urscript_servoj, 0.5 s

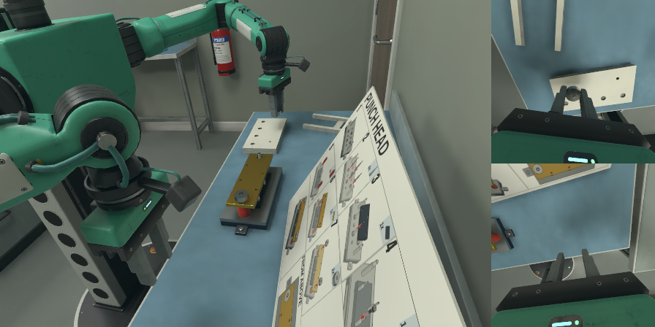R joints 93 72 -87 120 93 -95 -131, 477 -360 134, 0 -1 -100, -1 -100 1, 35. L joints 98 57 -104 113 91 -82 35, 526 288 70, -1 0 -100, -35 -94 0, 26. Torso joints 606. Base. Camera 708 -582 454, -29 79 -54, 96 26 -13
servoj([1.6160, 1.2479, -1.5148, 2.0944, 1.6292, -1.6564, -2.2814]) # right
rq_move(175) # right
servoj([1.7148, 1.0027, -1.8196, 1.9804, 1.5935, -1.4290, 0.6133]) # left
rq_move(194) # left
set_torso([0.606])
set_base([0.000, 0.000, 0.0000])

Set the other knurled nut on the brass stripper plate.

servoj([1.6164, 1.2488, -1.5144, 2.0950, 1.6300, -1.6571, -2.2816]) # right
servoj([1.7565, 0.7324, -1.7766, 1.9608, 1.6710, -1.4475, 1.5402]) # left
rq_move(217) # left
set_base([0.000, 0.000, 0.0004])
